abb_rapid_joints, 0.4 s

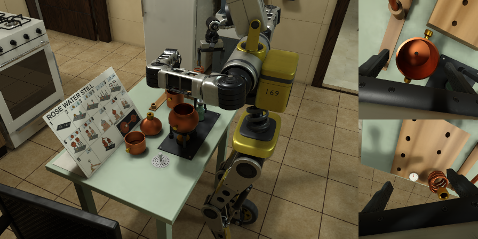R joints 90 94 -97 127 -94 84 -88, 300 -380 173, 0 0 -100, 85 52 0, 108. L joints 83 -9 -102 70 -92 63 -3, 414 -172 112, 3 -26 -97, -99 -13 0, 110. Torso joints 459. Base. Camera -114 1033 945, 30 -72 -62, -92 -39 0
T_ROB_R: MoveAbsJ [90.3,94.2,-97.1,127.1,-94.2,84.3,-88.2], vmax, fine, tool0;
T_ROB_R: g_MoveTo 108.2;
T_ROB_L: MoveAbsJ [83.4,-9.2,-101.6,69.8,-91.9,63.0,-2.5], vmax, fine, tool0;
T_ROB_L: g_MoveTo 110.0;
Set_torso [458.9];
Set_base [0.0,0.0,0.0];

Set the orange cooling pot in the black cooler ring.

T_ROB_L: MoveAbsJ [81.1,-9.8,-103.1,68.1,-93.2,61.1,-3.2], vmax, fine, tool0;
Set_base [-0.1,0.0,0.0];
